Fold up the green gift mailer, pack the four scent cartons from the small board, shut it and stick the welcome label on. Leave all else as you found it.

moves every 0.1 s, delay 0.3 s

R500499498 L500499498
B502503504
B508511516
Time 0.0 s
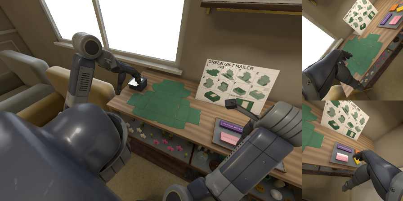C543 R585599306500600500573500568096t515488623i521606624m504606625r487607622l472604602e522601256 L475582359500600500427500432096t515512623i521394624m504394625r487393622l472396602e423595317 E548543

B516522531
B523532545
B529540557
B532546565
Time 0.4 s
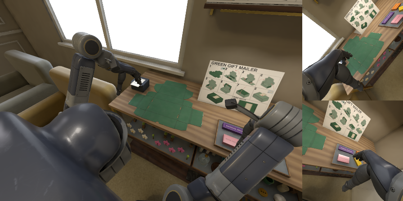C543 R585599306500600500573500568096t515488623i521606624m504606625r487607622l472604602e521601257 L475582359500600500427500432096t515512623i521394624m504394625r487393622l472396602e422595318 E548543

R499500500 B533550569
B533550570
B532547567
B529542559
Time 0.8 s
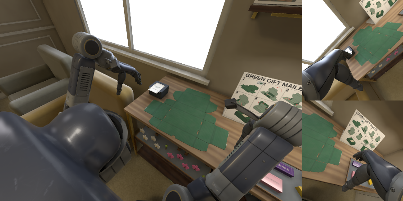C543 R585600306500600500573500568096t515488623i521606624m504606625r487607622l472604602e522601252 L474582359500600500427500432096t515512623i521394624m504394625r487393622l472396602e425595315 E548543

B524535549
R501499496 B518525536
B511514521
hold
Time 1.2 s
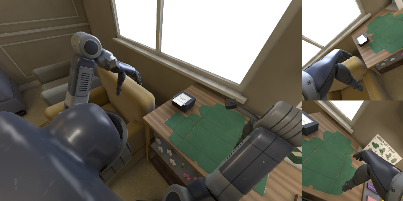C543 R585599305500600499573500568096t515488623i521606624m504606625r487607622l472604602e523601252 L475582358500600500427500432096t515512623i521394624m504394625r487393622l472396602e425595314 E548543

hold
hold
hold
hold
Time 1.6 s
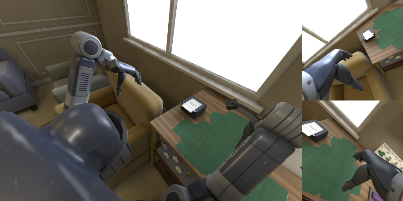C543 R585599305500600499573500568096t515488623i521606624m504606625r487607622l472604602e522601255 L475582358500600500427500432096t515512623i521394624m504394625r487393622l472396602e423595316 E548543

hold
hold
hold
hold
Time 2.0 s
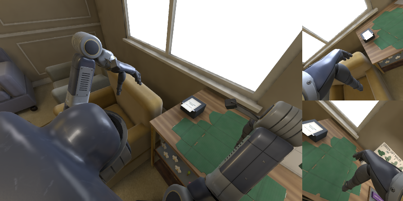C543 R585599306500600500573500568096t515488623i521606624m504606625r487607622l472604602e522601255 L475582359500600500427500432096t515512623i521394624m504394625r487393622l472396602e423595316 E548543

hold
hold
Li499500500m500513500r500505501
Li496500500m500539491r500528499l501515506
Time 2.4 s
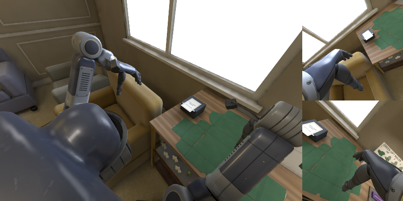C543 R585599306500600500573500568096t515488623i521606624m504606625r487607622l472604602e522601256 L475582359500600500427500432096t515512623i521394624m504394625r487393622l472396602e423595317 E548543

Li495500500m501556468r501560477l505546502
Li496500500m502545454r502558452l507563477
Lm502521461r505532448l506546454
Lm501505480r502506469l504516460
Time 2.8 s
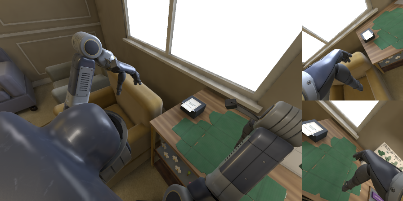C543 R585599306500600500573500568096t515488623i521606624m504606625r487607622l472604602e522601256 L475582359500600500427500432088t515512623i518395624m504423621r487414622l473406607e423595317 E548543

Lr500500489l501500482
Ll500498495
Lr500500499l500500496
Ri498500500m500487500r500495501 Ll500499497
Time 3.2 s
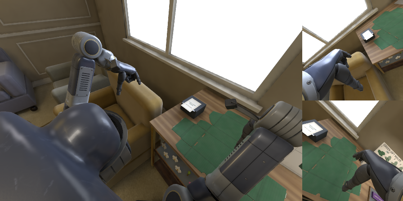C543 R585599306500600500573500568096t515488623i521606624m504606625r487607622l472604602e522601256 L475582359500600500427500432072t515512623i516395624m506456575r490460568l478461564e423595317 E548543

Ri496500500m500461491r500472499l501485506 Ll501500498
Ri495500500m501444468r501440477l505454502
Rm502455454r502442452l507437477
Ri498500500m502479461r505468448l506454454
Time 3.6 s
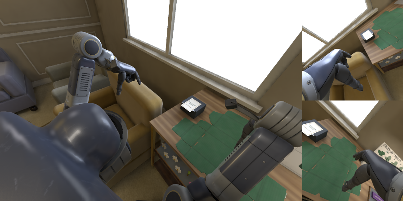C543 R585599306500600500573500568096t515488623i520606624m504598625r487603622l472604603e522601256 L475582359500600500427500432072t515512623i516395624m506456575r490460566l478460560e423595317 E548543

Rm501495480r502494469l504483458
Rr500500490l501500481
Rr500500498l500502495
Rr500500499l501500498
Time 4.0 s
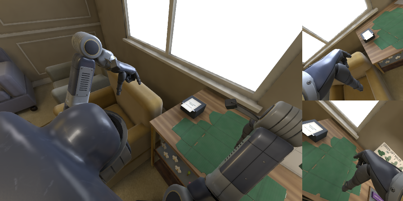C543 R585599306500600500573500568072t515488623i516605624m506544578r490540572l478537572e522601256 L475582359500600500427500432072t515512623i516395624m506456575r490460566l479461560e423595317 E548543

L501500498
Rr500500499l500500498 L501503498498499499500
L502506498496498497500e499504496
L504509497495497496500e499505494
L505511496493497496500e498506493
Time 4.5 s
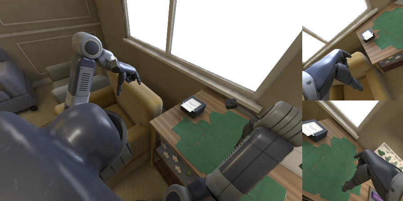C543 R585599306500600500573500568072t515488623i515606624m506544575r490540567l479539560e522601256 L475582359500600500427500432072t515512623i516395624m506456575r490460566l479461560e423595317 E548543

L506514495491496494500e498507491
L508517495489495493500e498509489
L509519493488494492500e499511488
L511521492486493491500e499512486
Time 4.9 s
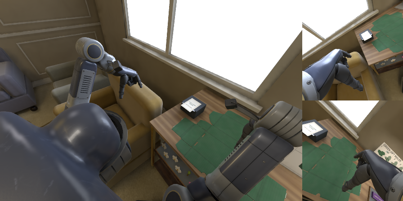C543 R585599306500600500573500568072t515488623i515606624m506544575r490540566l478539559e522601256 L477587357506599490430497429072t515512623i516395624m506456575r490460566l479461560e422597314 E548543

L512523491484492490500e500513484
L515523490482491489500e500514483
L517524488480490488500e501515482
L519524487479489488500e502515480
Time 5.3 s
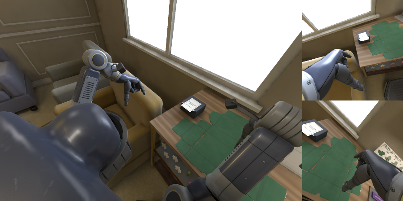C543 R585599306500600500573500568072t515488623i515606624m506544575r490540566l478539559e522601256 L482596354521594472436491423072t515512623i516395624m506456575r490460566l479461560e421602309 E548543

L521524486477488487500e503516479
L524523485474487486500e505517478
L526522484473487485500e507517477
L526523482473489486500e508517476
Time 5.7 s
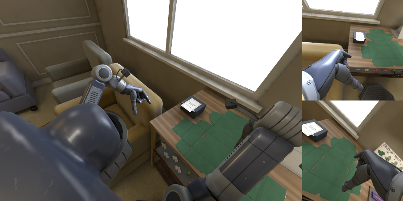C543 R585599306500600500573500568072t515488623i515606624m506544575r490540566l478539559e522601256 L491606349543576450446477419072t515512623i516395624m506456575r490460566l479461560e422608301 E548543

L522529479476493490500e510517475
L519535474481499493500e513517475
L519537469485503494500e515517475
L522535465487505494500e517517476
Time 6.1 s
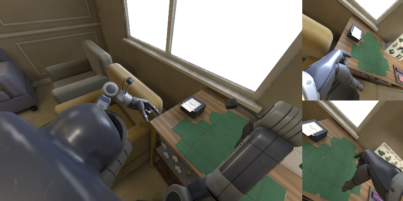C543 R585599306500600500573500568072t515488623i515606624m506544575r490540566l478539559e522601256 L503616341565540436452455424072t515512623i516395624m506456575r490460566l479461560e425615291 E548543

L527531463488506493500e519516478
L532526461489507492500
L536520459490508491500
L539513459492508490500e527513484
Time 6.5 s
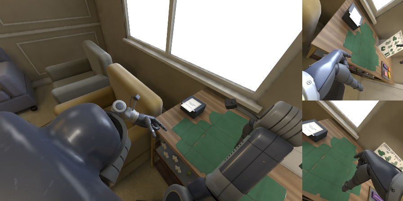C543 R585599306500600500573500568072t515488623i515606624m506544575r490540566l478539559e522601256 L512630327565516426444444438072t515512623i516395624m506456575r490460566l479461560e432623280 E548543

L542507460493509489500e530513486
L545500460494510488500e533512490
L546494461496510488500e534511493
L546488464499510487500e535509496
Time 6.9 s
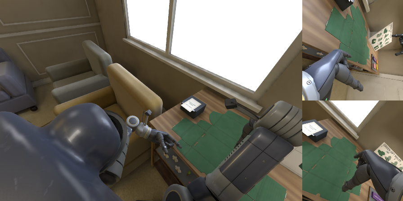C543 R585599306500600500573500568072t515488623i515606624m506544575r490540566l478539559e522601256 L529637310557495418429446454072t515512623i516395624m506456575r490460566l479461560e442629271 E548543

L546483466501511486500e536508500
L544479469503511487500e537506503
L542475471505511487500
L539473474507510487500
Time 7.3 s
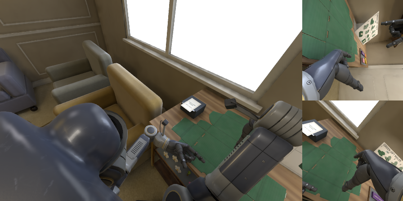C543 R585599306500600500573500568072t515488623i515606624m506544575r490540566l478539559e522601256 L548634294541481411414460469072t515512623i516395624m506456575r490460566l479461560e457634268 E548543

L536474475508510488500e533501514
L532474478510510488500e531499519
L528476483512510489500e530497522
L525479484514510490500e528496524
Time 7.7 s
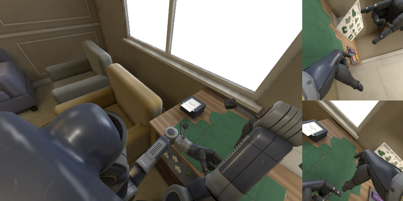C543 R585600306500600500573500568072t515488623i515606624m506544575r490540566l478539559e521601256 L566623282521482404404481482072t515512623i516395624m506456575r490460566l479461560e473636271 E548543

L521483487515509492500e525494527
L518487490516508493500e521492529
L515491493517508494500e519490530
L512496496518507495500e516488531
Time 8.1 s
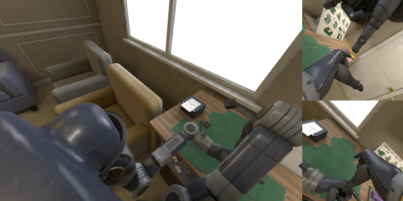C543 R585599306500600500573500568072t515488623i515606624m506544575r490540566l478539559e521601256 L576615275506497400400497494072t515512623i516395624m506456575r490460566l479461560e486635280 E548543

L508500498518508496500e513487532
L501504499516510498500e510486531
L493506497513513500500e507486530
L488507497511514501500e505485529
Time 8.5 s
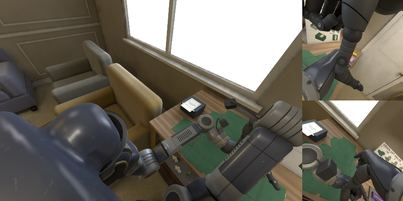C543 R585599306500600500573500568072t515488623i515606624m506544575r490540566l478539559e521601256 L583612272493525404401506509072t515512623i516395624m506456575r490460566l479461560e494631293 E548543

L485509500510514503500e503484528
L483511504510513504500e502484527
L484512509511511503500e500483526
L490512517514509498500e499481527
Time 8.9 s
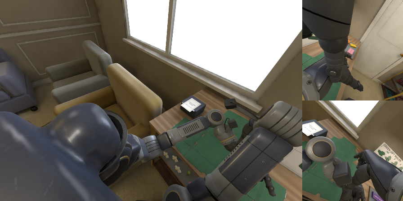C543 R585599306500600500573500568072t515488623i515606624m506544575r490540566l478539559e521601256 L579616272475543413404502529072t515512623i516395624m506456575r490460566l479461560e497625306 E548543

L500511526520506490500e498478528
L508509533524504483500e496477528
L512506537525503480500e494477526
L511504537525504481500e493479522
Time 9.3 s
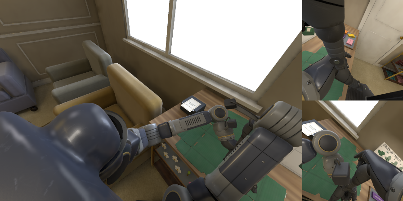C543 R585599306500600500573500568072t515488623i515606624m506544575r490540566l478539559e521601256 L573622279462559428410495543072t515512623i516395624m506456575r490460566l479461560e497617318 E548543

L509502535523504483500e493480519
L507501533521505485500e493482517
L506500530520505488500e493483515
L504500527518504491500e494485512
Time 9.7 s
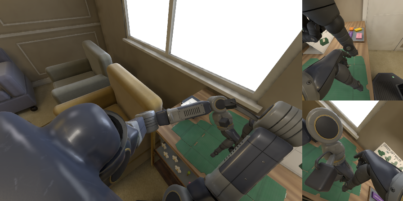C543 R585599306500600500573500568072t515488623i515606624m506544575r490540566l478539559e521601256 L578626296480588458412503548072t515512623i516395624m506456575r490460566l479461560e495608329 E548543

L503499523515504492500e494487510
L502499519512504494500e494489508
L501499515510503495500e496491506
L501498511507502497500e497494504
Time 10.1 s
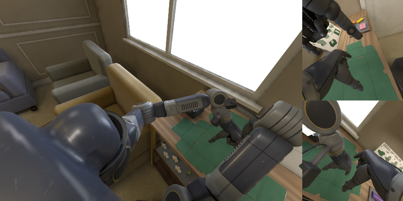C543 R585599306500600500573500568072t515488623i515606624m506544575r490540566l478539559e521601256 L581627311494599486416503555072t515512623i516395624m506456575r490460566l479461560e491600335 E548543

L500499506504501498500e499497502
L500499502502500499500
hold
hold
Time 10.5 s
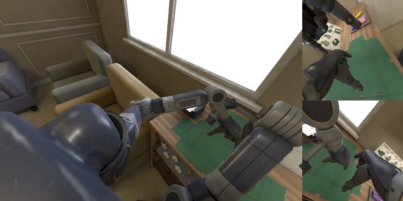C543 R585599306500600500573500568072t515488623i515606624m506544575r490540566l478539559e521601255 L582627318499600499419500559072t515512623i516395624m506456575r490460566l479461560e489596338 E548543

hold
hold
hold
L500499497
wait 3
R500499499
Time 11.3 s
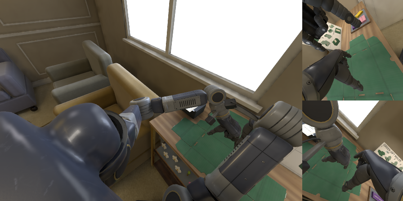C543 R585599306500600500573500568072t515488623i515606624m506544575r490540566l478539559e521601255 L582627318500600500419500558072t515512623i516395624m506456575r490460566l479461560e489596338 E548543

R501497500501499500500
R504493502502498499500
R507489503504498498500e511501503
R509486505505497497500e516502504
R511483507506495496500e518501505
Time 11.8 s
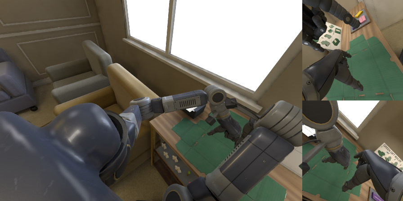C543 R585599306500600500573499569072t515488623i515606624m506544575r490540566l478539559e521601256 L582627318500600500419500558072t515512623i516395624m506456575r490460566l479461560e489596338 E548543

R512478508507494495500e521500506
R514474508508493494500e524500506
R515471508509492492500e528500505
R516469508509490491500e532500504
